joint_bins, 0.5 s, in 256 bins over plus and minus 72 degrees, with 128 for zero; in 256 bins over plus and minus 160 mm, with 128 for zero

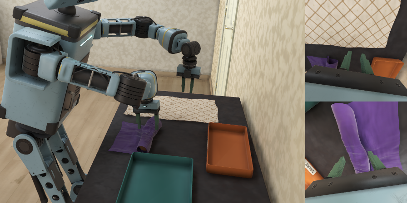R joints 93 7 -104 97 69 -78 14, 395 29 70, 13 -2 -99, -98 16 -13, 70. L joints 104 41 -99 80 91 -80 -60, 554 282 162, 0 0 -100, 99 -16 1, 28. Torso joints 488. Base. Camera 536 -1443 827, -8 92 -39, 99 11 5

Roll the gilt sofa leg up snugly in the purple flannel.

124 129 134 114 146 129 108 162 128 128 128 128 128 128 128 64 128 128 128 128
